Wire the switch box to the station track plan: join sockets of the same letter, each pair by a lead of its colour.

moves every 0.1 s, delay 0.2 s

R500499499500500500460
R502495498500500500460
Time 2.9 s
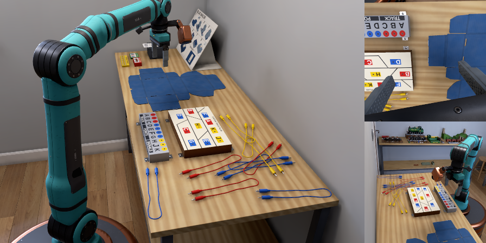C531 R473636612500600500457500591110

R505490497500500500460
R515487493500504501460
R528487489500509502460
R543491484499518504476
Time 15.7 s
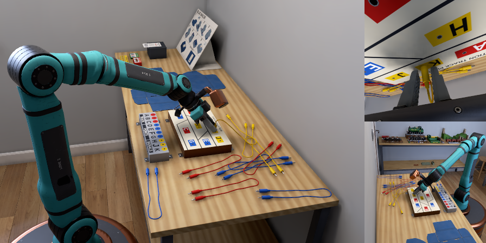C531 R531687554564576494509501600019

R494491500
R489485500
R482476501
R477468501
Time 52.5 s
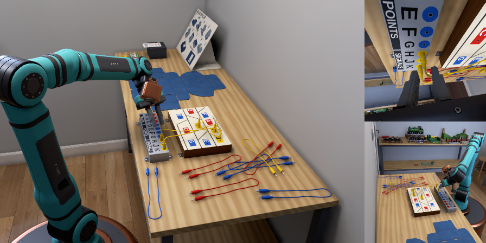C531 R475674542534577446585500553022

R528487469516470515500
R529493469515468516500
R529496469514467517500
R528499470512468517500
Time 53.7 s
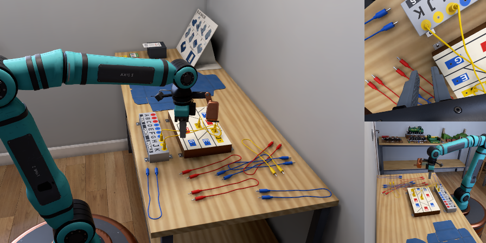C531 R499670515499600499504501600022

R520518474495471520500
R515520478495477516500
R509521482496483511500
R504519487497489507500
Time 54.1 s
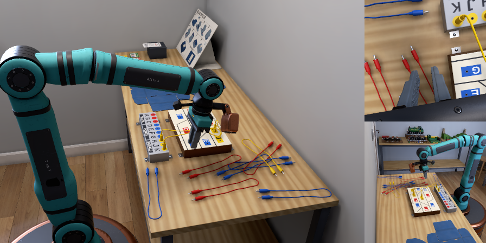C531 R506675506477597493470500595022

R501513492
R500508496
hold
hold
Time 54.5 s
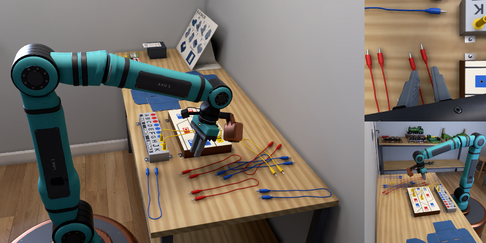C531 R508681502471595487458500591022

hold
hold
R496507499
R493515498
R489526496
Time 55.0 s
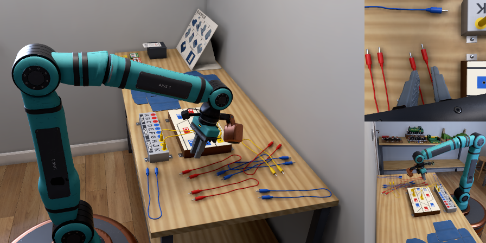C531 R508682502471595486458500591022

R487532495
R488533495
R489531495
R491525496
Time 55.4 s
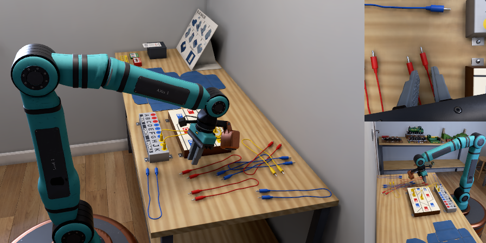C531 R505688501471595486458500591022

R493518497
hold
hold
hold
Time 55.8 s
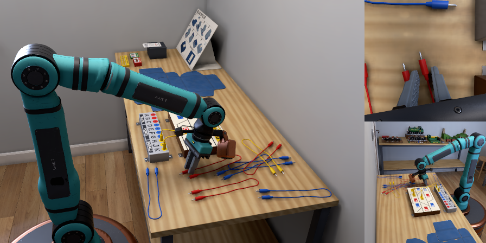C531 R503697500471595486458500591022

R499500500500500500478
hold
hold
hold
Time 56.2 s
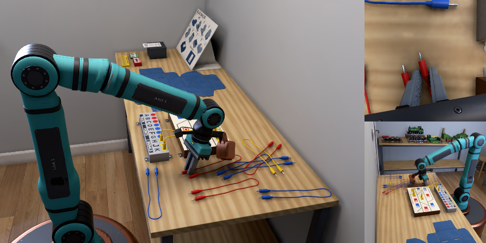C531 R502698500471595486458500591011

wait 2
R499491500
R499480501
R499464507
R500451515500501499500
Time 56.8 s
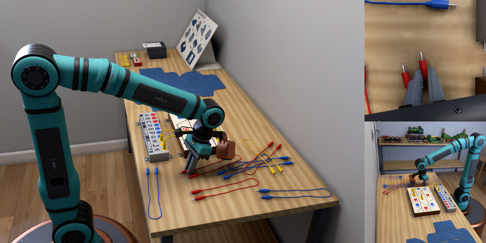C531 R502698500470595486458500591011

R501444532502503496500
R502441548504506492500
R502447563506510487500
R502454573507513483500
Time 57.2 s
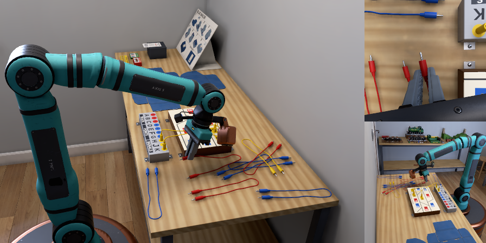C531 R503686504472595487459500591011

R502464579508516479500
R502472582508517477500
R503478584507518475500
R503483585507518474500
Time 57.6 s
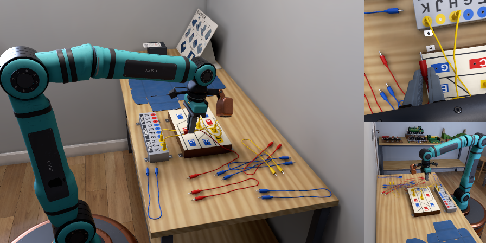C531 R504670527489599495472502596011

R504487585506519473500
R504491585505519472500
R504495585503519471500
R504499584501519471500
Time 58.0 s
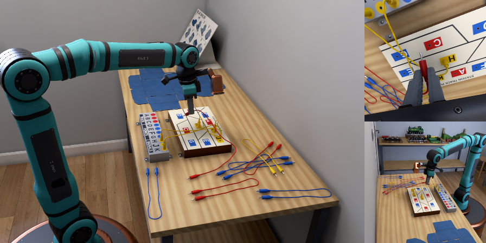C531 R506665553516599499492502600011

R505505582499520471500
R505511577498519471500
R506521564498517474500
R506529547498513479500
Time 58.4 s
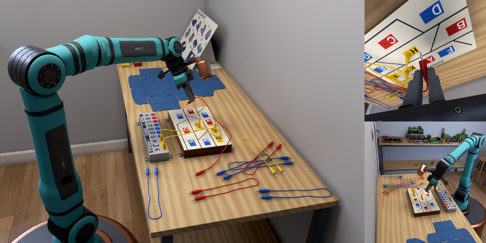C531 R508665578544589492514502599011

R506532527499509486500
R506531510
R505524501
R503515497
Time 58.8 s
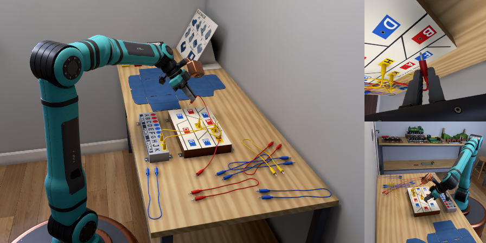C531 R510672592560578483527500596011

hold
hold
hold
hold
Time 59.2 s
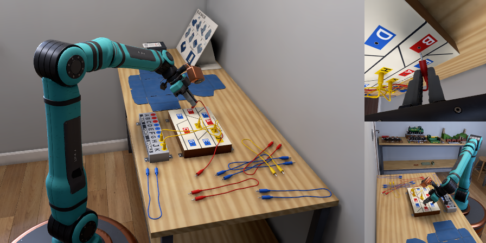C531 R512679592562576481529500596011

hold
hold
hold
R500499498
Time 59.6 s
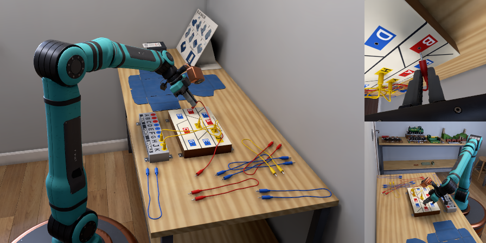C531 R512679592562576481529500596011

hold
hold
R500503498
R500507497499500500500
R501509497
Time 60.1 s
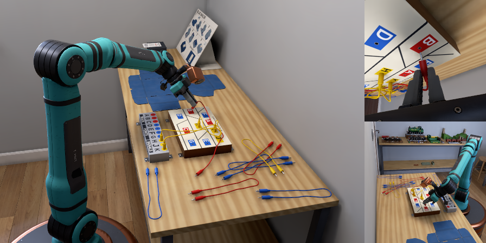C531 R512679592562576481529500596011

R503507497
R503505498
R502503498
R501503498
